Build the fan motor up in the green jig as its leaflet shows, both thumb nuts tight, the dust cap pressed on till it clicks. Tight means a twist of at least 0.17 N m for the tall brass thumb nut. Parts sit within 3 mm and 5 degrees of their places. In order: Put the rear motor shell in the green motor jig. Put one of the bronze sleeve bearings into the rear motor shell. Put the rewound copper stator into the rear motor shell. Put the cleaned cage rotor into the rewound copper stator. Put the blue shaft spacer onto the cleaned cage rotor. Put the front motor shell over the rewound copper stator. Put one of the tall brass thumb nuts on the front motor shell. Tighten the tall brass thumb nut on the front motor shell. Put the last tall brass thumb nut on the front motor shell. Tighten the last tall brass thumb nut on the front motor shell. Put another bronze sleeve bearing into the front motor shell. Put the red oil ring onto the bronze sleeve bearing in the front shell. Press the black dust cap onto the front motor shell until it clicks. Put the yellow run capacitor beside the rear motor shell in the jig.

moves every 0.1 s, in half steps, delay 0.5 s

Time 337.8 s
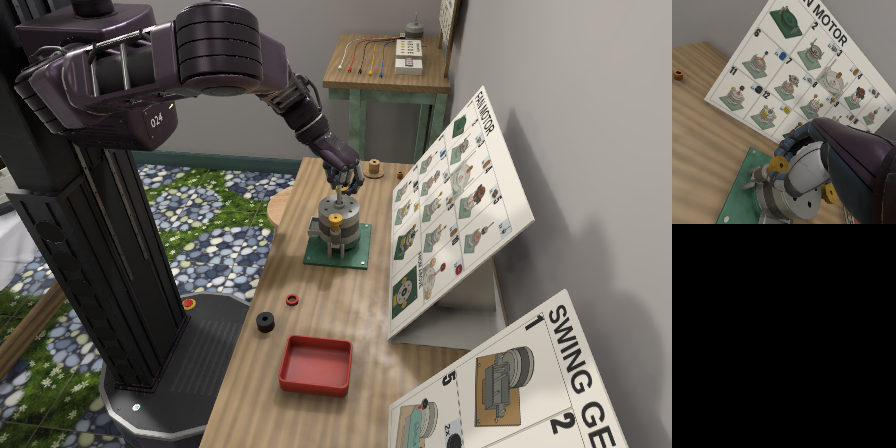C539 R502615424500600500594500467017t515524604i520553605m506555606r491535548l482535544e466537374

R497500497500434500500t500495500i500505500m500505500
R498500500500422500500i500503500e470516434
R498500502500436500500t499499500i500502500r500500502l501499502
R500498502500464500500t499499500i500502500r500500503
R499498504r500500503l500500502
R499498506500498500500t499499500m499500500r500500503l500499503
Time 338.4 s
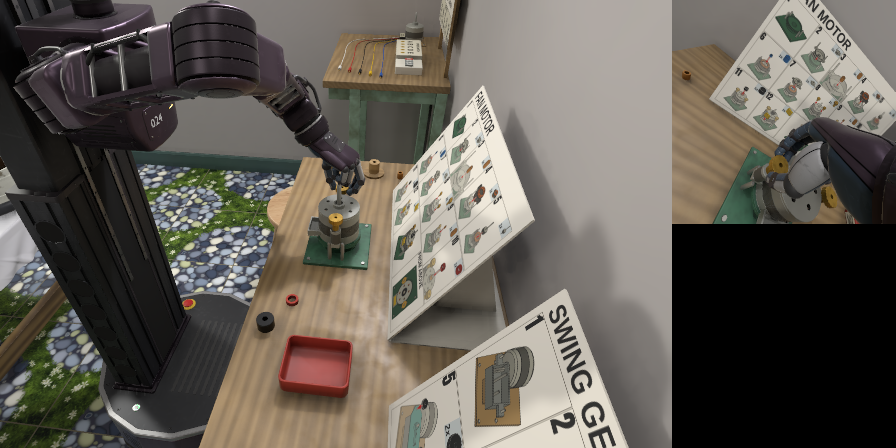C539 R502616423500600500597500478022t515522604i520556605m506558605r491535549l481535544e465536372

R497500503l500499503
Rt499504500i500496500m500495500r500499503l501499503
Rm500495500
Ri500496500m500495500
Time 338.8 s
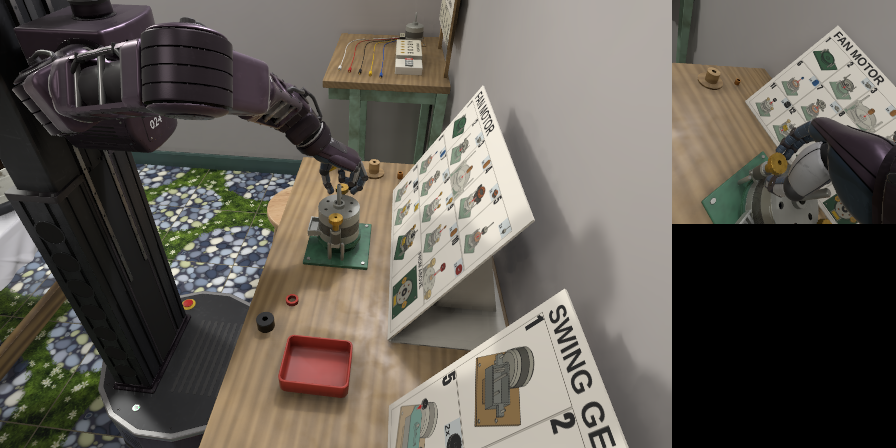C539 R502615423500600500598500519029t514519604i520559605m506561605r491534551l482534546e460538362

R500500502500502500500t500504500i500496500m500496500
R500500502500504500500t500502500i500499500m500498500
R498498502500514500500t501513496i499494498m500493497r500501499l500500499
R498498502500528500500t503526489i498487495m499488493r500500497l500500498
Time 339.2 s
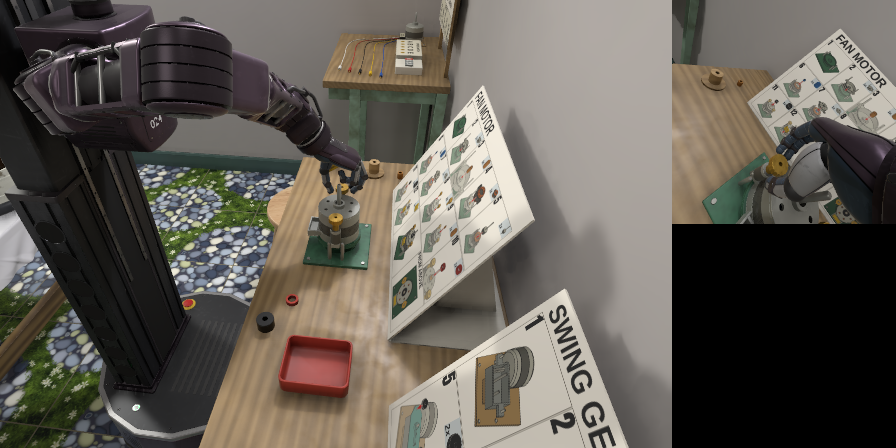C539 R501615423500600500598500520030t513518604i520560605m505561605r492534554l482533549e460538362

R498500502500536500500t504532484i498483494m499484492
R498498502500538500500t505530485m499486493r500500498l501500498
R498498500498538500500t506531485i497482494m499484493r500500498l501500498
R498498500498538500500t508528487i497484494m499484493r500500498
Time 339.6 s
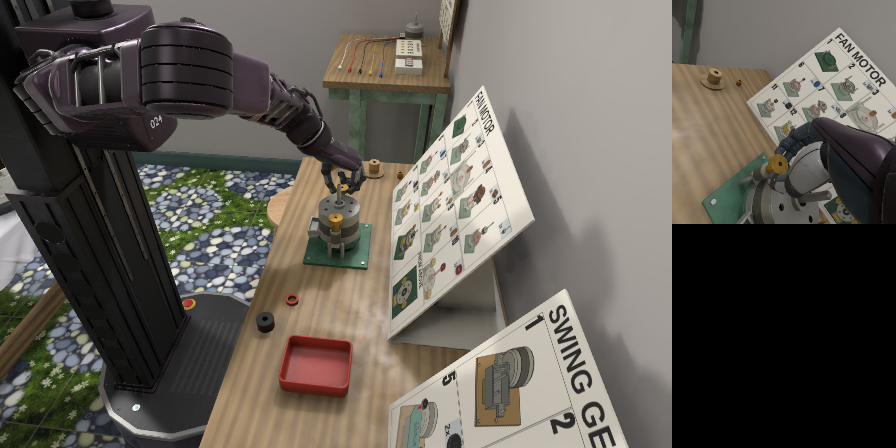C539 R502616423500600500598500519020t513523604i520556605m505555606r492533555l482533550e460538362

R498498498498538500500t509524490i497487496m500487495r500500498l500500498e514496530
R497500495500538500500t511519494i498491497m500489496r500500498l500500498e513488536
R497500495500526500500t512512496i499494498m500492497r500500498
Rt512509498i499496499m499494498r500501498l500500498
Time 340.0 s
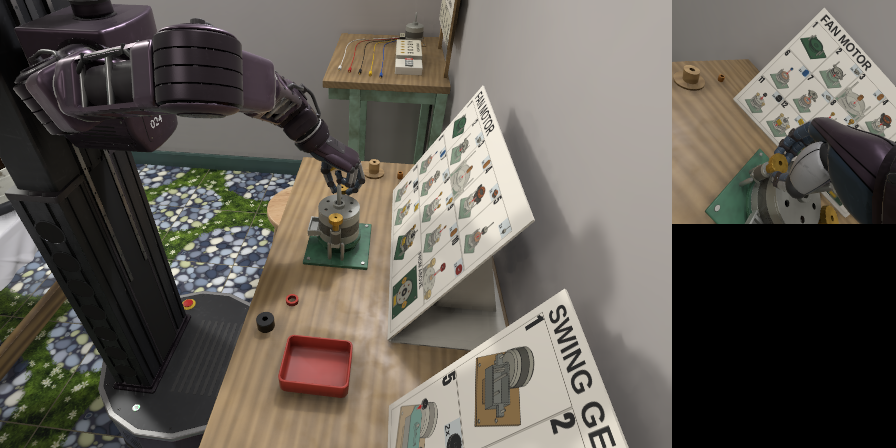C539 R501616423500600500600500497015t510527603i521554605m505553604r492534553l482533548e462539366

R495500495t511506499i499498499m498495498
Rt510505500m498496499l500501499
Rr500501499
Rt505510497i499496499m499493498l500501500
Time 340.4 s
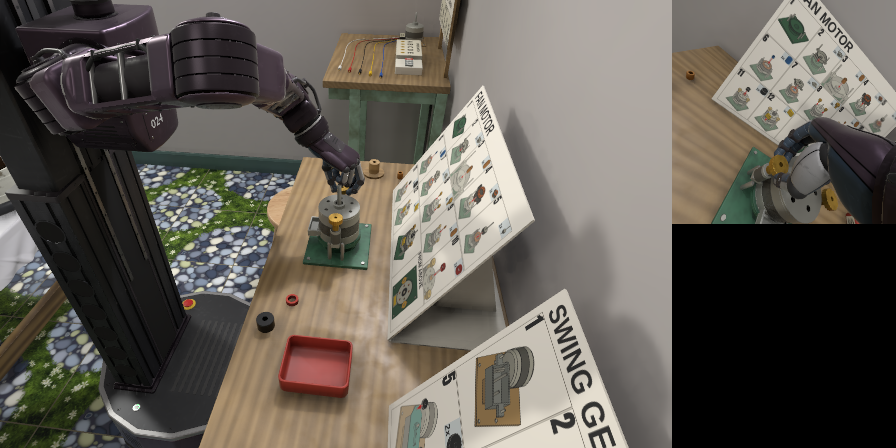C539 R502615424500600500596500472015t506526603i520553605m506555605r492533550l482533545e465539372

Rt503517494i499493498m499490496l500501500
Rt502518494i499492498m499489496r499501500
R497500495t501510497i499496499m499494498
R497500497t500501500i499500500m500499500r500499500l500499500e500490508
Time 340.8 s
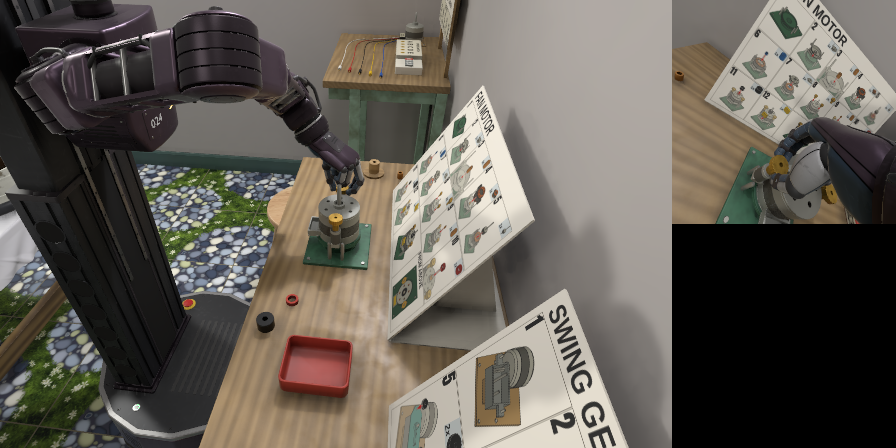C539 R502615424500600501595500468018t513524604i520554605m506555605r492534548l482533544e466538373

R497500497498484502500t500497500i500502500m500502500r501499500e494484499
R497500497498448502500t500496500i500504500m500504500
R497500497500416500500t500496500i500505500m500505500
R498500500502402500500i500503500e461522418
R498498502500416500500t499497500r500500501l500500501
R500498502500452498500i500501500m499501500r499500503l500500503
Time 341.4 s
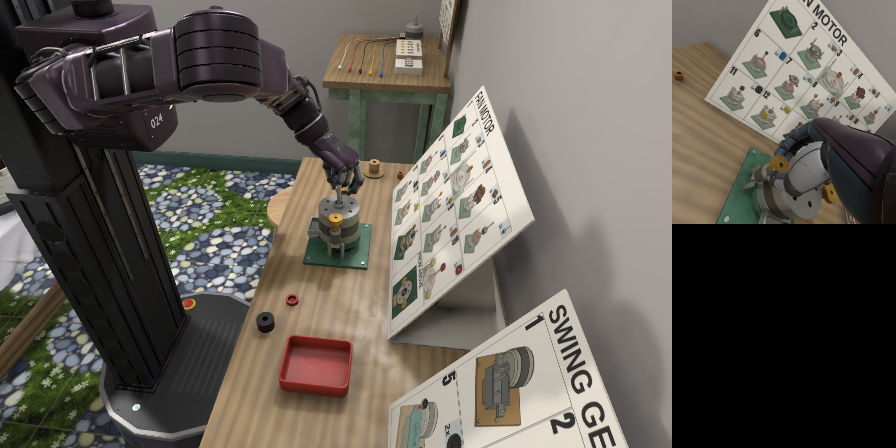C539 R502615424500600500594500467018t515524604i520554605m506555605r491535548l482535543e466538374

Rt498499500
hold
Rr500500502l500500501
Rt499505500i500496500m500495500r500499505l501499504
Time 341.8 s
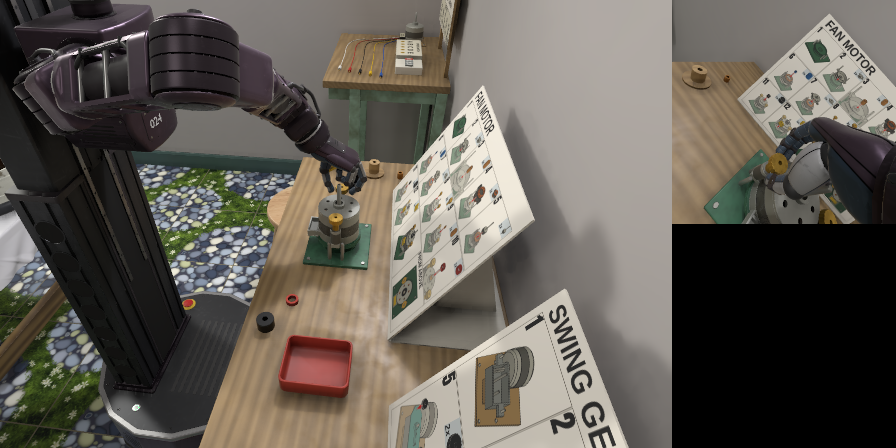C539 R501616423499600500599501515027t515520604i520559605m506560605r492535548l482534543e460538363

Rm500494500
Ri500496500m500494500
R500500502500502500500t499500500i500501500m500499500
R498500502500504500500t499508498i500496499m500496498r500500499l500500499
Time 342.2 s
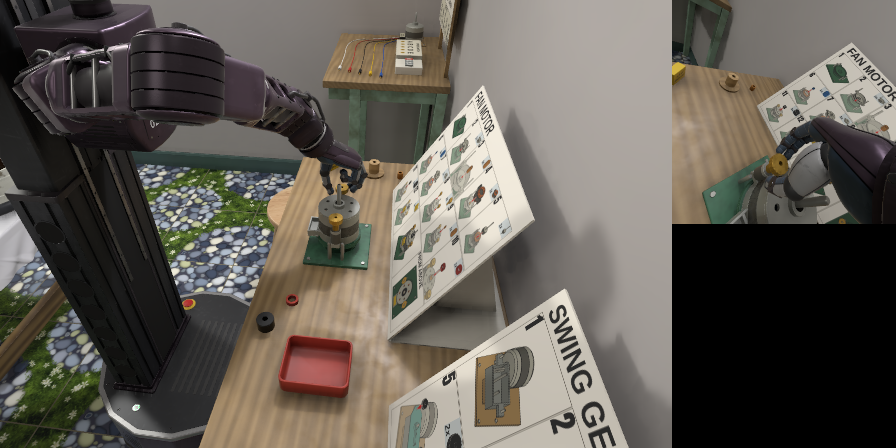C539 R501616423500600500594500535030t514518604i520560605m506561606r491535551l481534546e458539359

R498498502500514500500t501522492i499490497m499489495r500500498l500500498
R498498500500526500500t503533484i498483494m499483492r500500497
R500498500500536500500t502527488i498485495m499486494l501500498
R500498500498538500500t502524490m500488495r500500498l501501498
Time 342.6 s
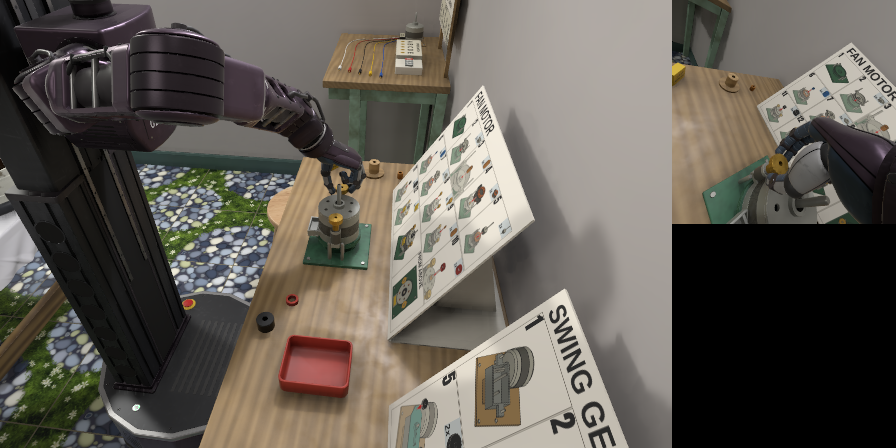C539 R501615423500600500594500535022t514522605i520557605m506557606r491534555l482533550e458539359

R500498502498538500500t503523491m500489496r500500498
R498498500500538500500t504520492i498488496m500491496r500500498l500500498
R498498500500540500500t505519493i498490497m499491497r500500498l500500498
R496500499500542500500t506518494m499492497r500500498e517498534
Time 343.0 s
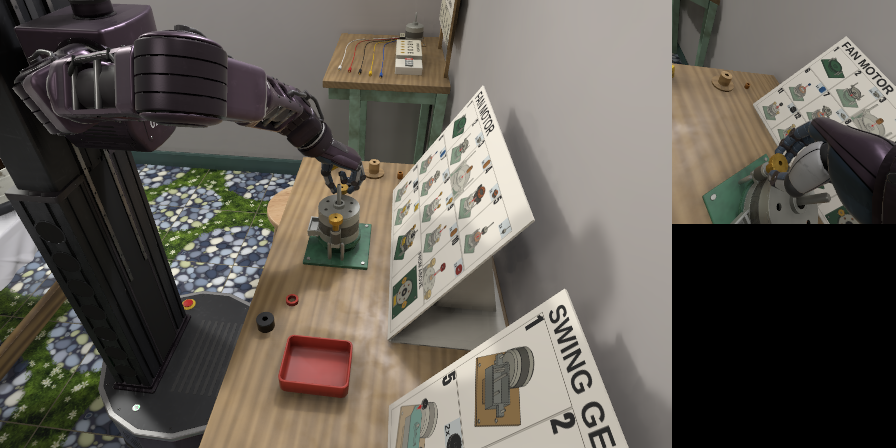C539 R501616423500600500597500526016t514526603i520556605m505553604r491534554l482533548e459540360

R496500499498542500500t507517494i497491498r500500498l500501498e517482545
R497500497498540500500t509515495i498493498m499491497r500501498e513468550
R497500497500528502500t510513496i498494498m499492497
Rt512511497i499495499m499493497r500501499l500501499
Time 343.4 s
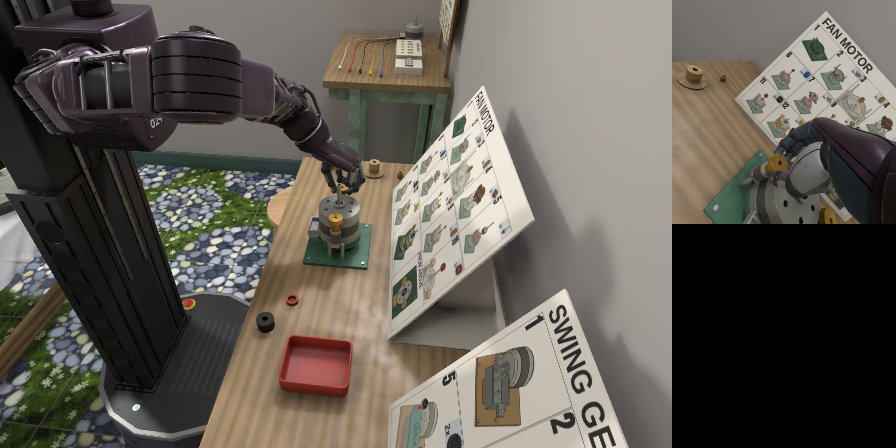C539 R501615423500600500600500500015t511526604i521555605m505553605r492534551l482533546e462541364

Rt512510497i499496499r500501499
hold
Rr500501499
Rt513515496i498493498m497490497
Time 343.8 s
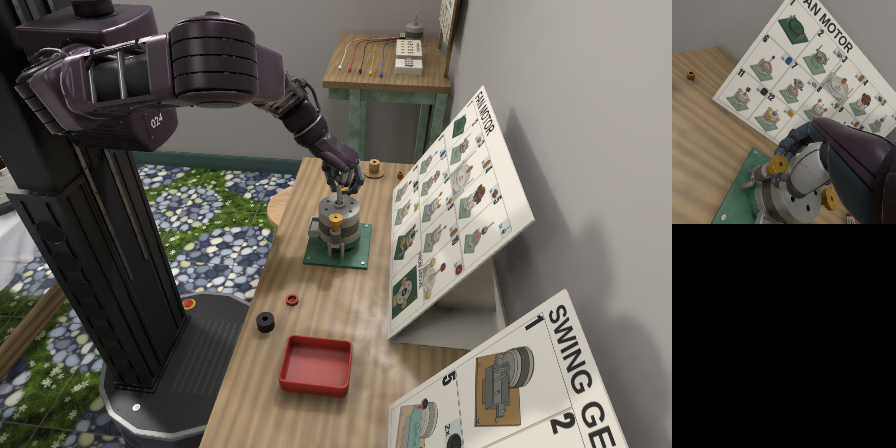C539 R502615424501600500596499472016t507526603i520554605m506555605r492534549l482534544e465538372

Rt515520493i498491497m497487495
R497500495498502500500t509511497i499495498m498493497
Rt497501499i501500500m501499499
Rt492497500i501503501m501502500
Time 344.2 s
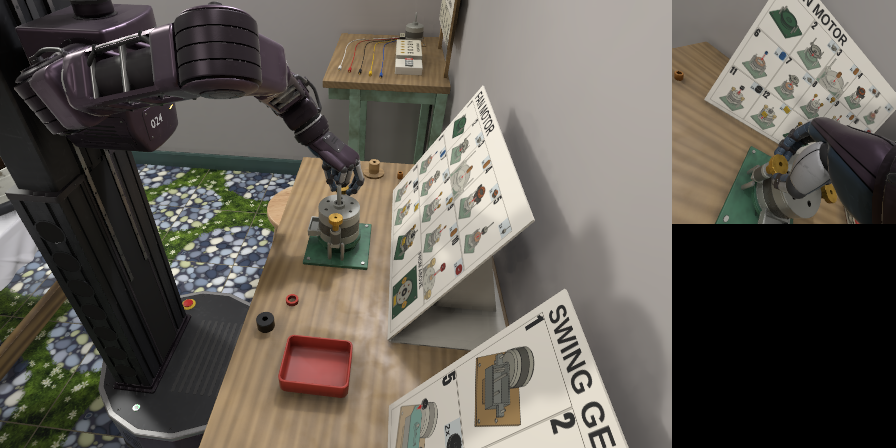C539 R502615424500600501595500467017t508526603i520555605m507556605r492535548l482535543e466537374

Rt492496499i500505500m501505500
Rt496496499i500505500m500505500
Ri500503500
Ri500501500m499504500
hold
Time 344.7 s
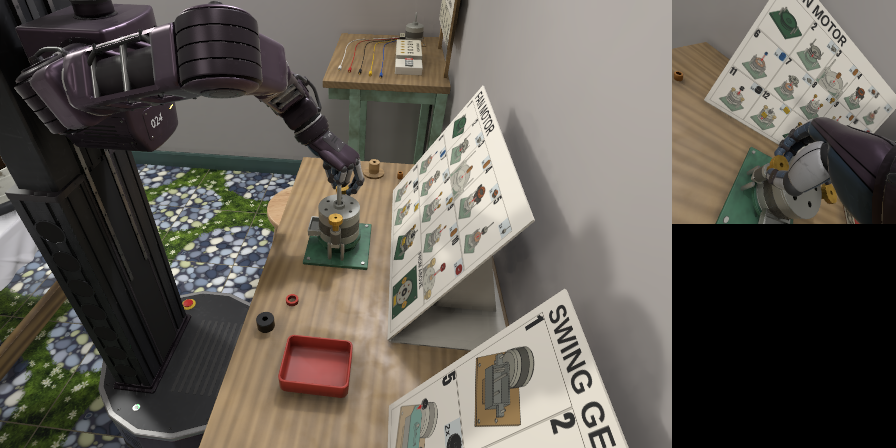C539 R502615424501600500594500467017t516525604i520554605m506556605r492536547l482535543e466537374

Rm500503501
hold
R498498502
R498490502
